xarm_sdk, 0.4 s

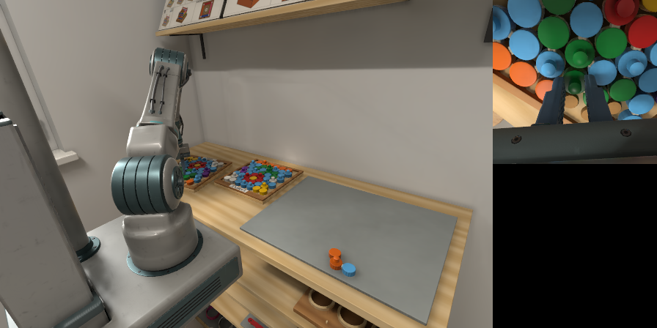R 397 488 43, -1 0 -100, 84 -54 -1, 21. Base. Camera -123 -471 524, 63 66 -41, 69 -72 -9
arm.set_servo_cartesian([396.9, 487.6, 43.2, -179.4, 0.1, 57.1])
arm.set_gripper_position(159)
base.move(0.0, 0.0, 0.0)

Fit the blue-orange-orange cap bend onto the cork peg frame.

arm.set_servo_cartesian([393.5, 438.1, 74.5, -179.3, 0.1, 57.1])
arm.set_gripper_position(243)
